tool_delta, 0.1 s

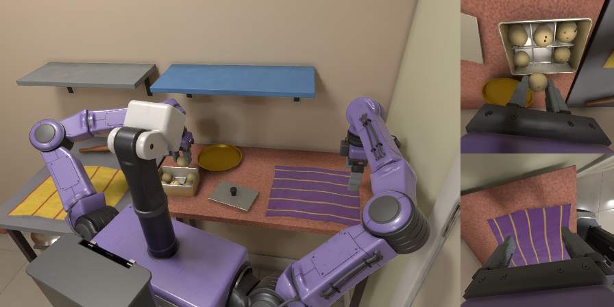R 325 627 721, 0 100 0, -23 0 -97, 94. L -205 650 875, 1 98 21, -93 -7 36, 36. Base. Camera 1536, -4 59 81, 100 6 0

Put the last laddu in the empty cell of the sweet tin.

R500500500 L521509494503511482498
